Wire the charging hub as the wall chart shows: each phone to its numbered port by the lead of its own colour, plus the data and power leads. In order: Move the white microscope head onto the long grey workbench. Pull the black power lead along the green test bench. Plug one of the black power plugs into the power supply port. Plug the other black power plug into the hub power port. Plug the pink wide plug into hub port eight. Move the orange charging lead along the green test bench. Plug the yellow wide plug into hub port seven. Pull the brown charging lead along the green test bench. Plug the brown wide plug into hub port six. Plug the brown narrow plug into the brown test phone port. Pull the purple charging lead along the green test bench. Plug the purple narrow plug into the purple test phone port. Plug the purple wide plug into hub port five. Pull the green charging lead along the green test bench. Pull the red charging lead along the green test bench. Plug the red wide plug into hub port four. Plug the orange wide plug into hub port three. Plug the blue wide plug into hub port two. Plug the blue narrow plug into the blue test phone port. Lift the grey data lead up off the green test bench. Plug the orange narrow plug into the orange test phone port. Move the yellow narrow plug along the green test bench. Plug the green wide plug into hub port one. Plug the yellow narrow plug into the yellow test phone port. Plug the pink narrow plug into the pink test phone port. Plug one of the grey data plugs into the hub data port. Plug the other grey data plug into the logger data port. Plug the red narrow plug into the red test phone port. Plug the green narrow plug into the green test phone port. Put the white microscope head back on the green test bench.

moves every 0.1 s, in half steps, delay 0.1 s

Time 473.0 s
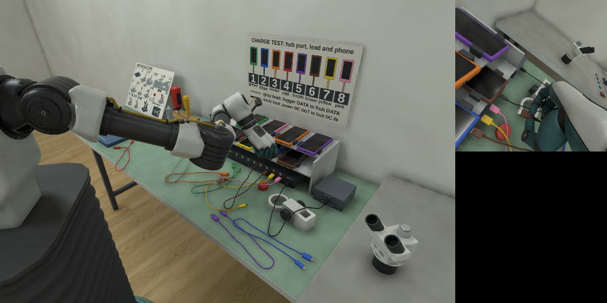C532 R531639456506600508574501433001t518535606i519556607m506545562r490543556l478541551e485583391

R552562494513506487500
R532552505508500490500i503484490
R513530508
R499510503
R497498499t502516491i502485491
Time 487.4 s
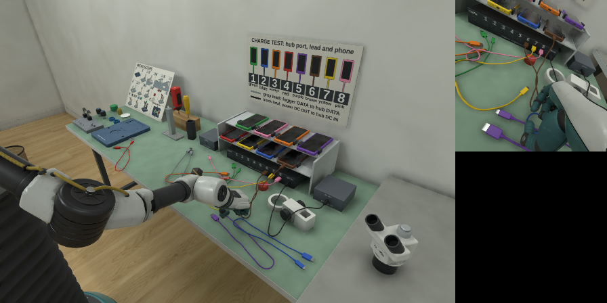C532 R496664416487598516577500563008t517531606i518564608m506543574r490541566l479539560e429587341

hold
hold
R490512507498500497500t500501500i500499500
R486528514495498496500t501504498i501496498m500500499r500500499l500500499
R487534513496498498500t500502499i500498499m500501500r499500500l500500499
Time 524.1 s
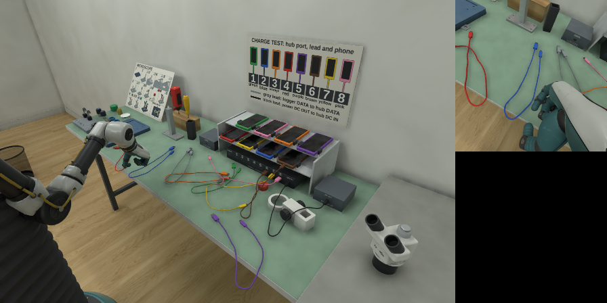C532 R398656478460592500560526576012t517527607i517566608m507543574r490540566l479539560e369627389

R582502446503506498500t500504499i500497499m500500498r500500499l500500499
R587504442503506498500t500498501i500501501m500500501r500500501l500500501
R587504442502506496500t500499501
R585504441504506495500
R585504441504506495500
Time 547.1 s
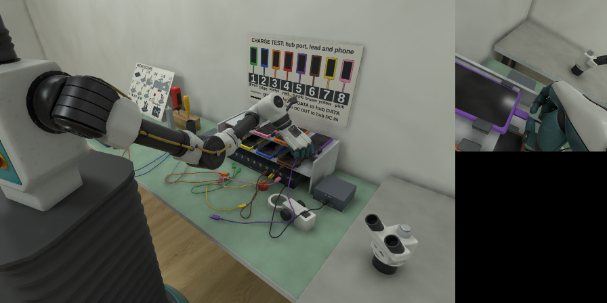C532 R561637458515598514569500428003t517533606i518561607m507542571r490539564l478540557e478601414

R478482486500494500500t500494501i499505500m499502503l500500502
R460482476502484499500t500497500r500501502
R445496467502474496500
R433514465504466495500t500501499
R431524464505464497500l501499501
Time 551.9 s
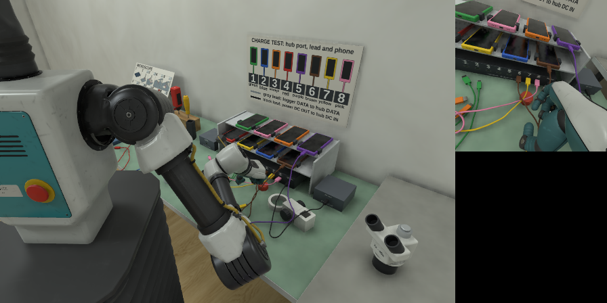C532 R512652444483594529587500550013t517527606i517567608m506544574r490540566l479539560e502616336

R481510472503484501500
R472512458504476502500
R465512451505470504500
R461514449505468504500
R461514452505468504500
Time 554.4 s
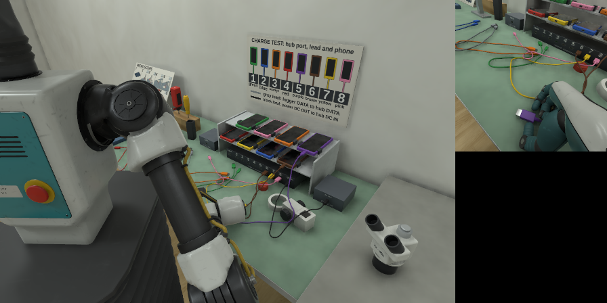C532 R484674419459590516537500593013t518527606i517567607m506544574r490540566l479539560e494607312

Rt500504501i501496501
hold
Ri500496501
R500504500t499502500i500495500
Rt499502500i500495500
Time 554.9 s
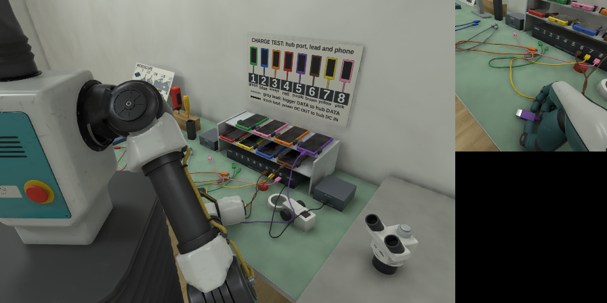C532 R484674420459590516537500593007t518531606i518563608m506544574r490540566l479539560e494607313

Rt499500500i500495500
Rt500500499i500498499
Rt500508496i501493496m500500497r500500497l500500498
Rt501515493i502487492
Rt501517492i503485492m500500497r500500497l501500497
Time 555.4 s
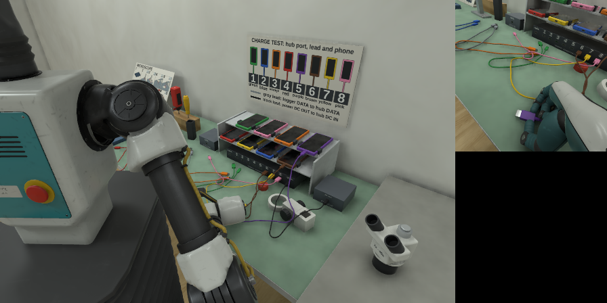C532 R484675420459590516537500593004t518532605i518560607m506544573r490540565l479539559e494607313

R499500498t501517491i503483491m500500497r500500497
R500492500t501518491m500500497r500500497l501501497
R502478499i503483490m500500497r500500497
R503458501t501516491i502484490m500500497r500500497l500500498
R502450499t501512494i501488493m500500497l500500498
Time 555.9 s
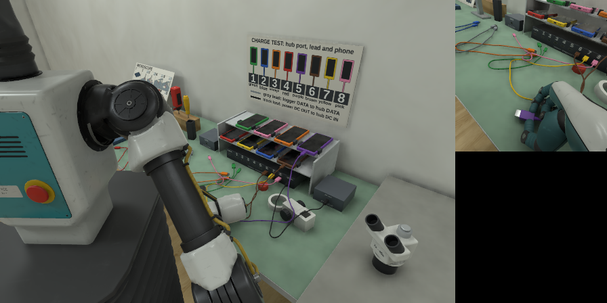C532 R484672419459590516537501593004t518533606i519559608m506544568r490540560l479540555e496605312

R502450499t500508496i501492495m500500497r500501497l500500498
R501462502i502492495m500500497l500501498
R498482504
R497494502m500501498r499501499l500501499
hold
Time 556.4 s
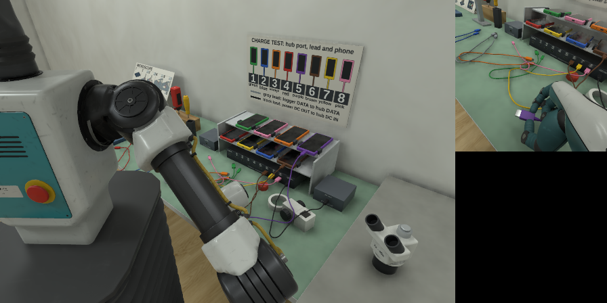C532 R485663419459590516537501593004t518533606i519560608m506544563r490541557l479540552e507597312

hold
Rr500501499l500501499
hold
R497500502
hold
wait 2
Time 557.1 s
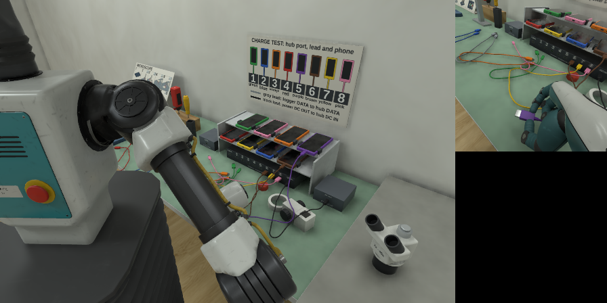C532 R485663419459590516537501593004t518533606i519560608m506545562r490542556l478542551e506597312

R502474511501506502500
R506448520502516503500
R516434538504534507500
R525434553506552508500t501509495i501490494r500501500
R533440560506560508500t502511494i502488493
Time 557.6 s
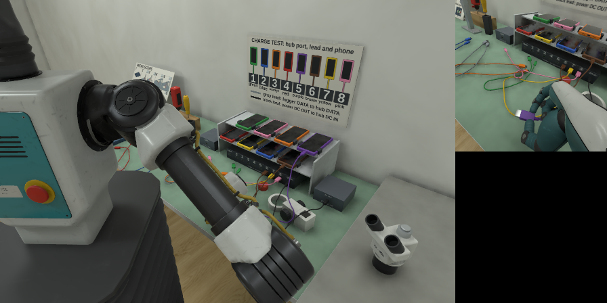C532 R487654423459588523549500587004t518533606i519560608m506545562r490542556l478542551e513592315

R538452561505564504500t502513493i503487492
R544464562500566500500t501515492i503485491
R547474563495564496500t501517491i500484490
R548486562491562497500t502518490i499483489
R550494565489564498500
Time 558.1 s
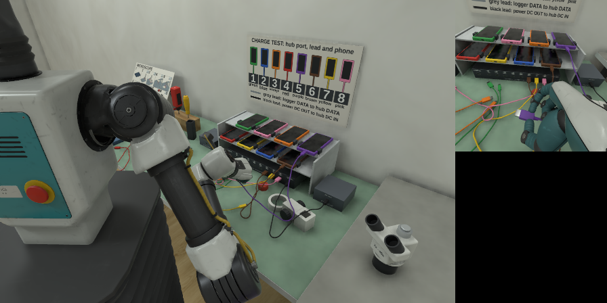C532 R500642439477587544589500546004t518533606i519559608m506545562r490543556l478542551e493617328

R552506567489562498500i504483489
R547516570489562498500
R539534573490564499500
R529548572493564500500
R515554567497564499500
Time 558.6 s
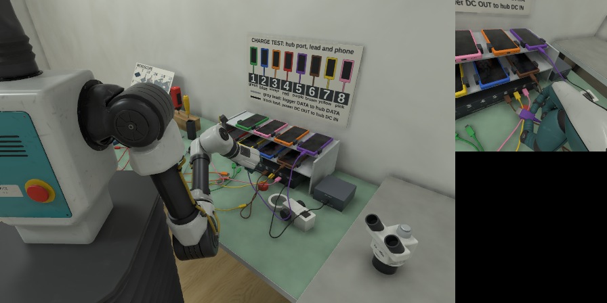C532 R514646457503591542599501490004t519533607i518559608m506545562r490543556l478542551e474630365

R506556556502562499500
R504558550503560498500
R507558543505556497500
R509554535503540498500
R512550526502522499500
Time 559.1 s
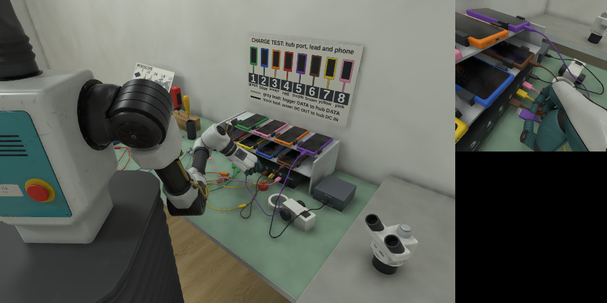C532 R519662472527590534578501438004t519533607i518559608m506545562r490543556l478542551e466624394

R509530513502510499500
hold
R499498498t500519489
Rt500514492i503486492r500500499
Rt499509495i502491495
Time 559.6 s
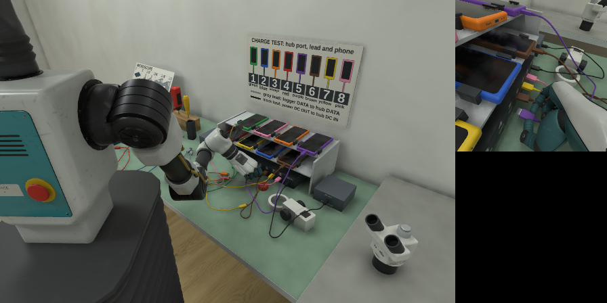C532 R521669476531590532571501430004t519533607i518559608m506545562r490543556l478542551e467620402

hold
hold
hold
R500494500501496502500
R503494501498492501500
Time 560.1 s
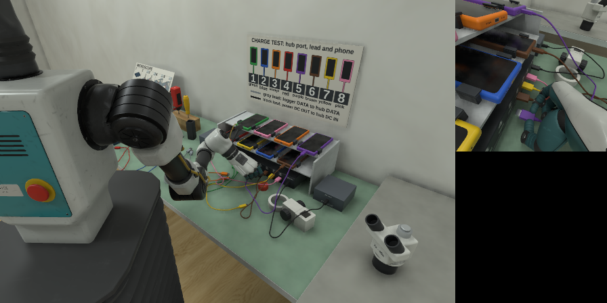C532 R521669476531590532571501430004t518533607i519559608m506545562r490543555l478542550e467620402

R503496501498492501500
R502496499500492500500
R502496499500494500500
hold
R500496500t500511495i502489494
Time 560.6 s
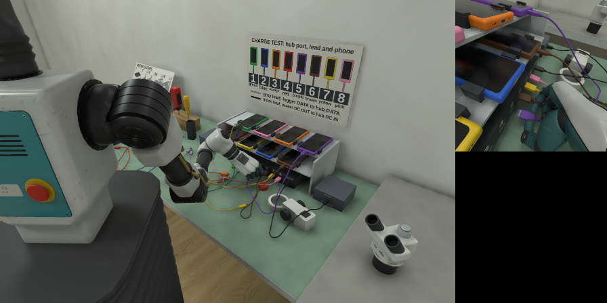C532 R522669476528590533575501434004t518533607i518559608m506545562r490543555l478542550e468621400

Rt500513493i502487492
Rt501516492i503484491
R500498500498504497500t501512494i503488494
R502496503496508493500i503488493
R504496507t501515492i502486491
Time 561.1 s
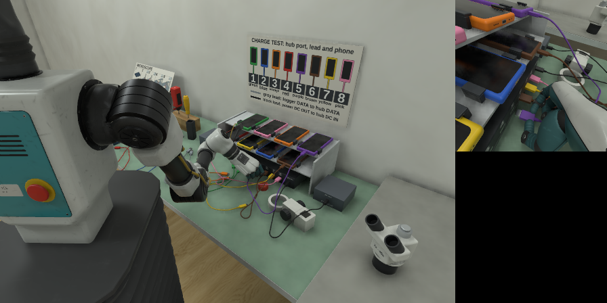C532 R522669476529590532575499434004t518533607i519559609m506545562r490543555l478542550e467621401

R504496507t500510495i499490494
R505498504i497491495
R503496505500500500500
R502496503499502498500i502489494
R503496505498504497500t502512494i503487493
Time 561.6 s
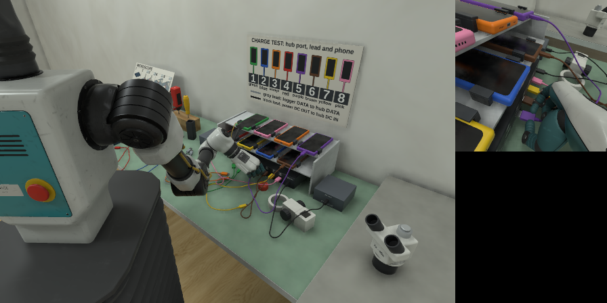C532 R524669478532590530573497432004t517533607i518559609m506545562r490543555l478542550e468618405

R503496508494508494500t502514493i503485491
R501494509492510491500t502515492i501484490
R504494509492512488500t503517491i502482488
R504494509493510490500t504519489i504480486
R504492507496506493500
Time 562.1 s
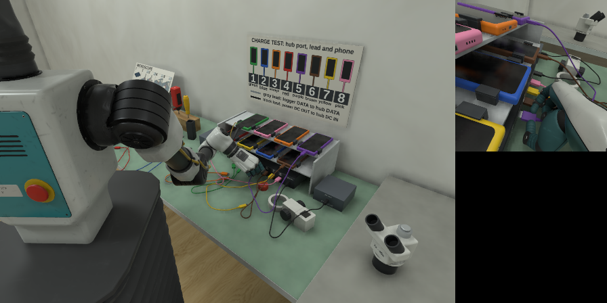C532 R524669479539589522567488427004t515533606i518559609m506545562r490543555l478542550e467613412

R503492505
Rt505518490
hold
Rt504514493i502484490
R501494502t501505498i500494497
R500496500500500500500t500499500i500501500
R499498498t500496500i500503500
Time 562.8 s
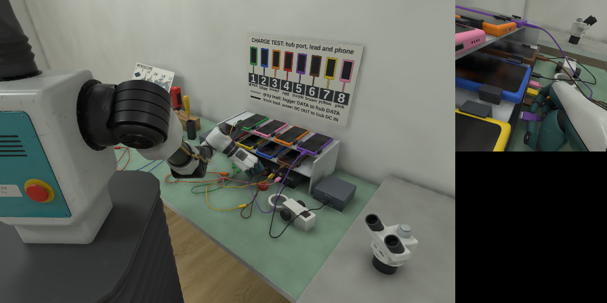C532 R525669479542589519565485425004t514534606i519559609m506545562r490543555l478542550e467611415

Rt500495500i500505500
hold
Rt501500500i500503500
Rt500501500
Rt500501500
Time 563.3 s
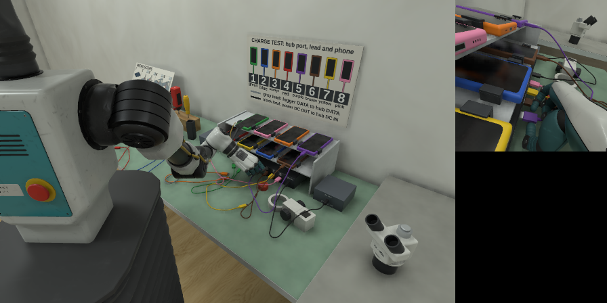C532 R525669479542589519565485425010t514529606i519564609m506545562r490543555l478542550e467611415

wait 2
R498496497
R497494495
hold
Rt501500500i500502500m500499502r500499501l500499501
Rt502500500i499501499m500499506r500497503l501497503
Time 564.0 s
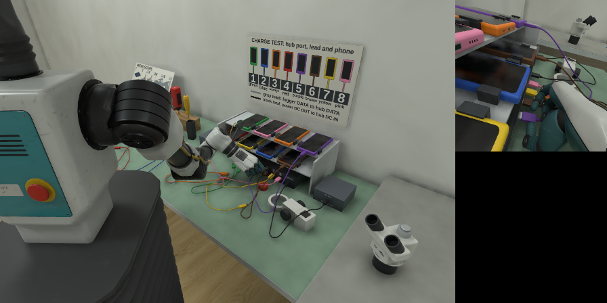C532 R525669478542589519565485425010t514530606i519565609m506545563r490543555l478542551e467612414

Rt503500500i499500499r500499505l500499504
R498496497500498500500i499498499m500500506r500499504l500499503
R492496491500496500500m500500506r500500506l501500505
R488498486500494500500r500499505
R487498484500494500500r500500504l501500504
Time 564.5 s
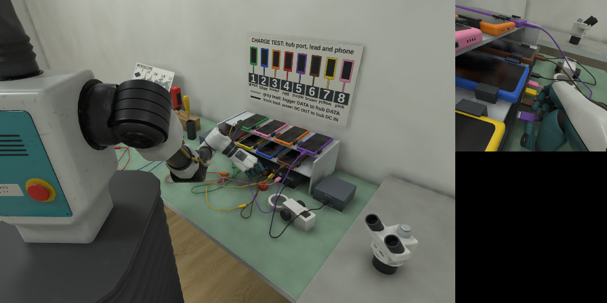C532 R524669478541589519566485427009t517530606i518565608m506544572r490541563l479539557e466613413

R491498487500494500500m500500501r500500502l500500502
R494498492m500500501
hold
hold
Rt500505500i500495500
hold
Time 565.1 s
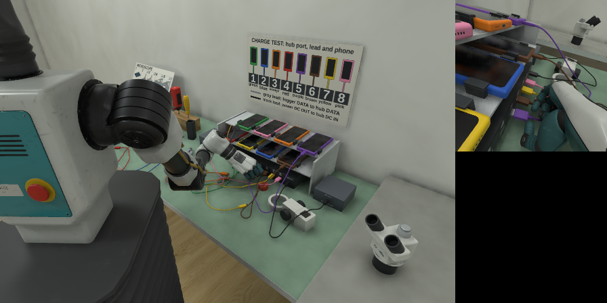C532 R522669476541589521569485429009t517530606i518564608m506544574r490540566l479539559e465616408

Ri501495500
Ri501495500
Ri501495500
Rt500501500i500495500
Rt500503500i500495500
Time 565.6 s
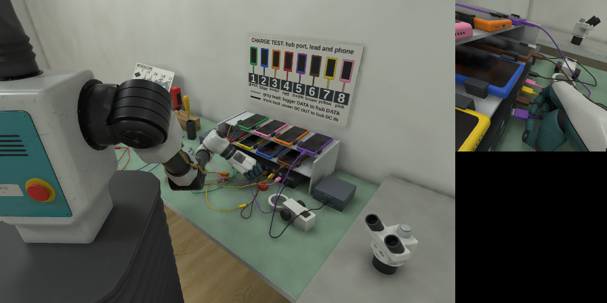C532 R522669476541589521569485429000t517535606i519556608m506544574r490540566l479539559e465616408

Rt501501499i500498498
Rt502508495i502492494m500500498r500500498l500500498
Rt502511493i503489492m500500497r500500497
R500494500t501508496i502492495m500500497r500500497l501500497
R501492502t501510495i502490494m500500497r500500497
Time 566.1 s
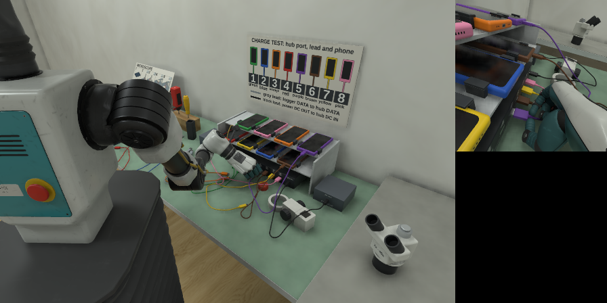C532 R522669476541589521569485429000t517535606i519555608m506544572r490540564l478539558e465616408

R502492506t502512493i503488492m500500497r500500497l501501498
R504494509t502514492i503487491m500500497r500500497l500500498
R507494510t502516491i503485490m500500497r500500497l500500498
R509494511t502517490i504483488m500500497l500500498
R511494512m500500497r500501497l500501498
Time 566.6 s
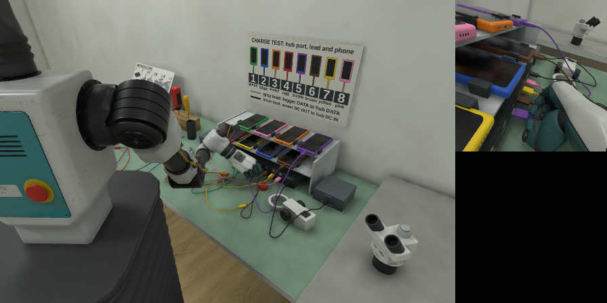C532 R522669476541589520568485429000t518535606i519556608m506544567r490540559l479540554e465615409

R511494512m500500497l500501498
R511492512m500501498
Rm500501498r499501499l500501499
hold
hold
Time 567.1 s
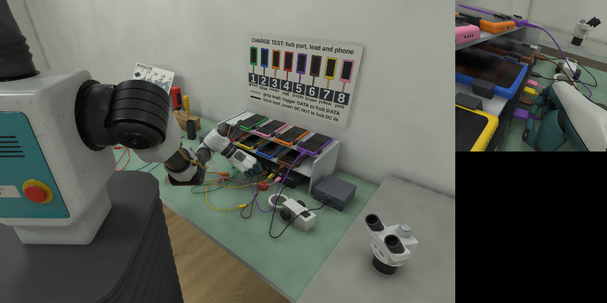C532 R523669477541589520568485429000t518535606i519556608m506545563r490542557l478541551e466614411

R505494504t501511494i502489493
R499494498500500500500t500502499i500498499
R499494498t499498500i498502500
Rt500494501i497507502
R497492499t500492500i498511501m500499502r500499502l500499501
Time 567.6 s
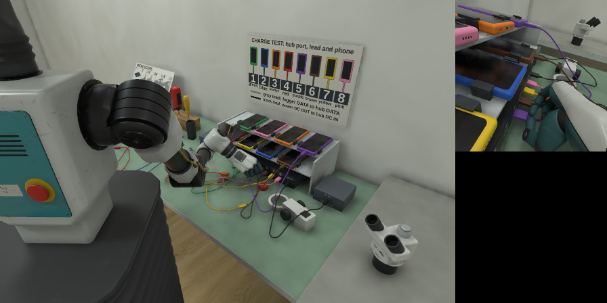C532 R523668477540589520568485429000t517536605i519555607m506545562r490542556l478542551e466615410

R496486498500498500500t501497501i499505500m500499505r501498503l501498502
R496468491501494502500t500498501i499502500
R498456479499490503500t500502501m500500505r500500502l501498503
R507458471501480504500m500500505r500500502l500500505
R517468467500472507500m500500505r499501504l500500504
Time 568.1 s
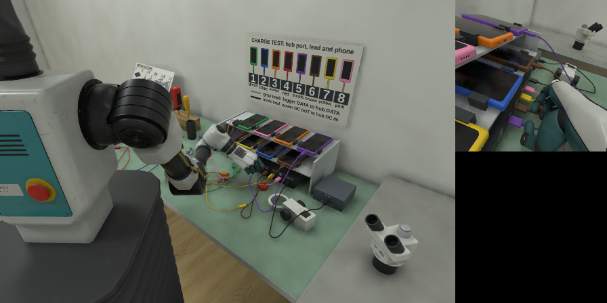C532 R523662475538590522573486433006t518531606i518562608m506544569r490540560l479539555e466618405

R524476467498470508500m500500502r500500504l500500503
R526480471498470508500i500499500m500500502r500500504
R519482475498474508500m500500502r500500502l500500502
R513482479497480507500r500500502
R507486488498490504500
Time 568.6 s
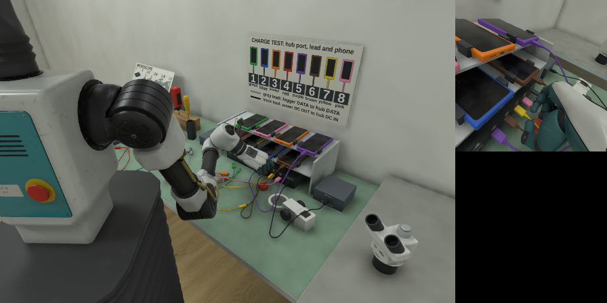C532 R528657467523593529589492454005t518533606i518562608m506543573r490540565l478539559e474625388

hold
R497496499
hold
hold
B499504501
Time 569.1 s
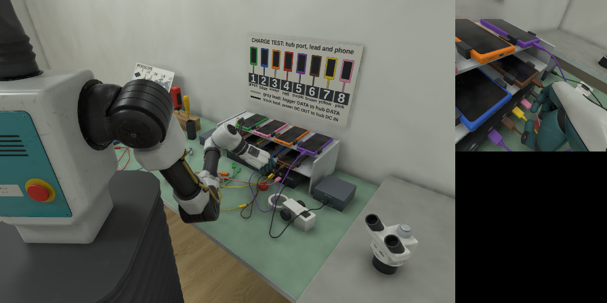C532 R529656466521593529590493457005t518533606i518562608m506543574r490540566l478539560e476626386

B498511503
B497520505
B495528506
B494536508
B493542510
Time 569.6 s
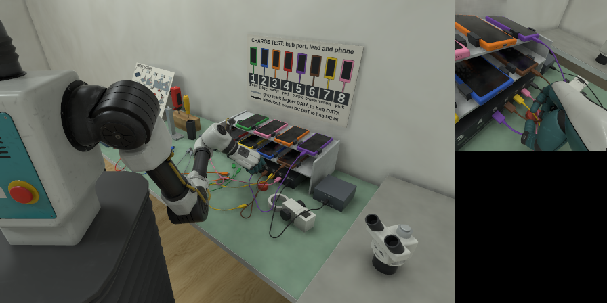C532 R517656467521593529591493458005t518533606i518562608m506543574r490540566l478539560e467626386

B492548511
B490553512
B490556513
B489559513
B489561514
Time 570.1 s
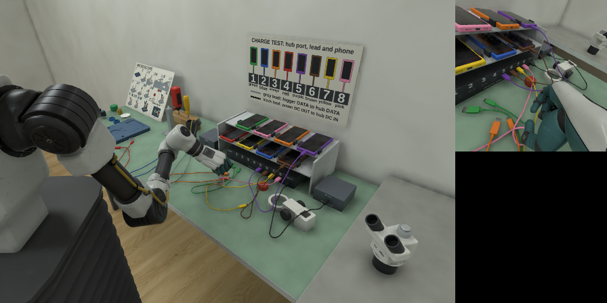C532 R484656467520593531592493462005t518533606i518562608m506543574r490540566l478539560e439626384

B489562514
B489562514
B489559513
B490557513
B491552512
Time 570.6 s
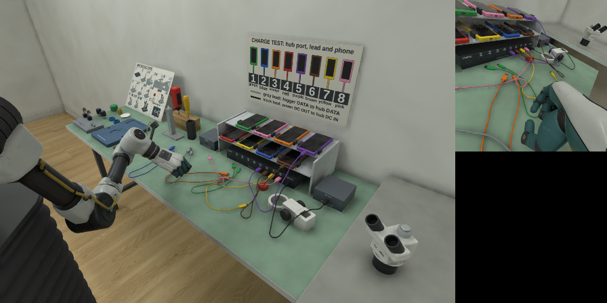C532 R445656466518593531594493467005t518533606i518562608m506543574r490540566l478539560e404626381

B492547511
B492541510
B494535508
B495528506
B496520504
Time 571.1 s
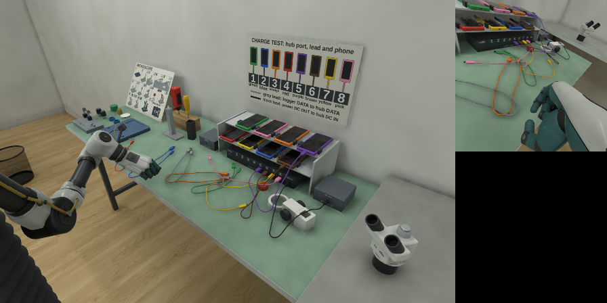C532 R418656463517593532595493471005t518533606i518562608m506543574r490540566l478539560e379626377

B498511503
hold
hold
hold
hold
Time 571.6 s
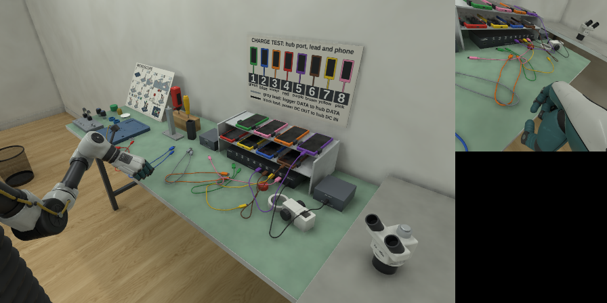C532 R413656463517593532596493471005t518533606i518562608m506543574r490540566l478539560e373626376

hold
hold
hold
hold
R518498495498492501500
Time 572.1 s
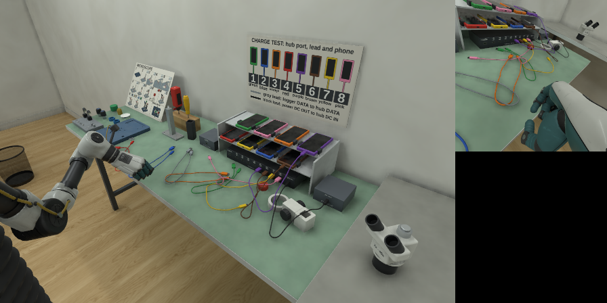C532 R413656463517593532596493471005t518533606i518562608m506543574r490540566l478539560e373626376

R538496489497482502500
R555496482495474503500
R563496480492468503500
R566496480492466503500
R564496481492466503500
